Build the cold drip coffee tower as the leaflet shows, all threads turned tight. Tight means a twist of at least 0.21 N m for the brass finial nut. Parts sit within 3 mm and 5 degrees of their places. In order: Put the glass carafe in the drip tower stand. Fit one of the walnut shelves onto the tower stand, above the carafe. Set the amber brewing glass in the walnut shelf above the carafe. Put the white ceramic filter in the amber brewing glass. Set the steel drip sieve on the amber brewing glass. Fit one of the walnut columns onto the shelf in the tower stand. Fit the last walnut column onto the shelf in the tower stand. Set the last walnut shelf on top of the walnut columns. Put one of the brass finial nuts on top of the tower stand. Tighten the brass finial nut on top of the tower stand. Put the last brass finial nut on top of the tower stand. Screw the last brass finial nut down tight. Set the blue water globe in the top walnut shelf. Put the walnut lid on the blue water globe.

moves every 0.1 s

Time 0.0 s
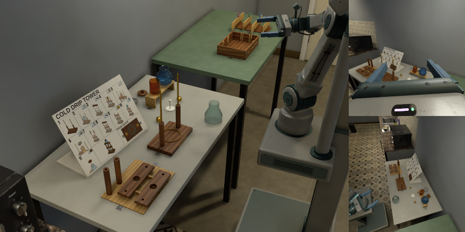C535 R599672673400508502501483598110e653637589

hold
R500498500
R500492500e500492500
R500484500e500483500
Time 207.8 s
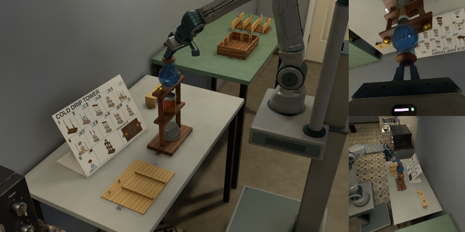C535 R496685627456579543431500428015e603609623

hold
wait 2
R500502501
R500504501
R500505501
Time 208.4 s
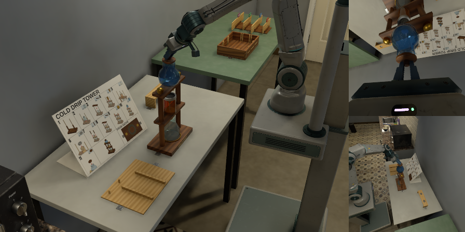C535 R496686628456579543430500428015e603610623

R500505500
R500506500
R500505500
R500503500
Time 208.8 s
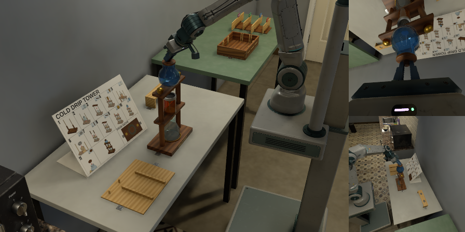C535 R496688628456579543431500428015e602610623

R501503500
R501504500
hold
R500500500
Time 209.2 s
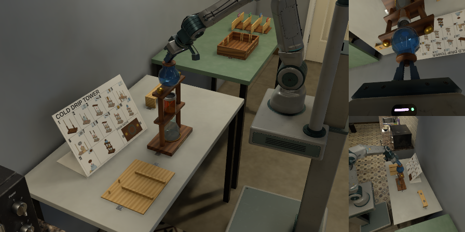C535 R497689628456579543431500428015e602610623

hold
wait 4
R500500500500500500517
hold
hold
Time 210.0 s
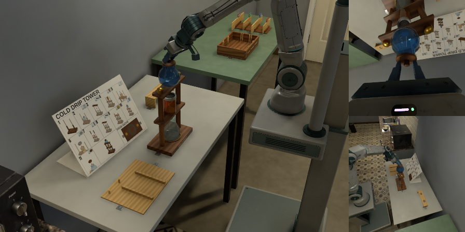C535 R497689628456579543431500428032e602610623

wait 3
R501498500
R503495498
R506488494
R510482490500500500507
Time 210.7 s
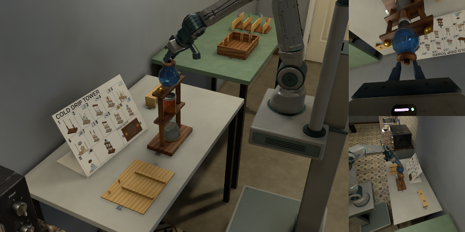C535 R498687627456579543430500428032e604609623

R513475488
R515469486500500500517
R515466485
R514467486500500500508
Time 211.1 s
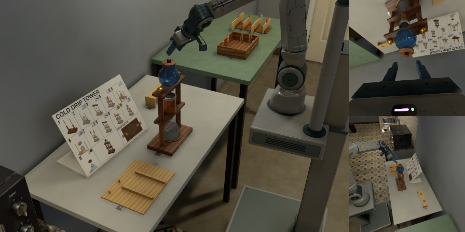C535 R503674621456579543431500428050e612607619

R511472490
R508478493
R505486495
R503493497
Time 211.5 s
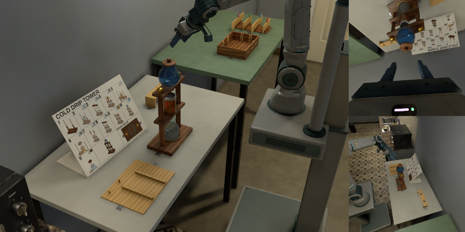C535 R507665617456579543431500428058e617607617

R501498499
hold
hold
hold
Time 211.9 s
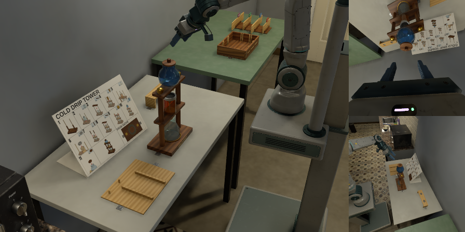C535 R507664617456579543430500428058e617607617

hold
hold
hold
hold
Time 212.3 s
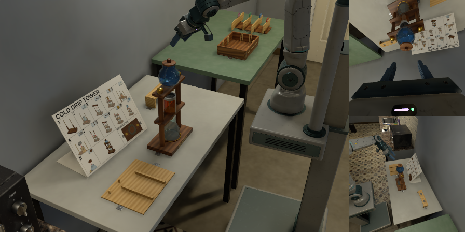C535 R507664617456579543430500428058e617607617

done
